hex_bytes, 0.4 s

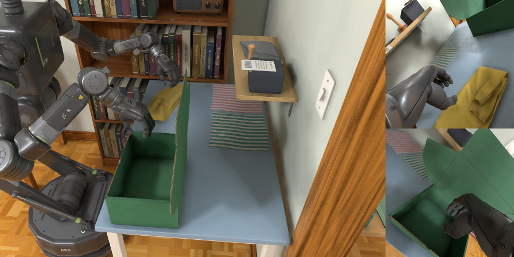R -166 621 769, 0 100 0, 99 0 11, 30, tips 15 24 124, 21 69 125, 4 70 125, -12 70 122, -28 72 109. L -107 749 1280, 9 99 -10, -73 13 67, 32, tips 15 -23 124, 21 -70 125, 4 -70 125, -13 -71 122, -28 -72 109. Base. Camera 1623, 1 62 78, 100 -1 0

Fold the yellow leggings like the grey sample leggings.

800800800800800800B0180080080080080080080080080080080080080080080078C7A68047A67C1526AAB800800800800800800800800800800800800800800800800800800
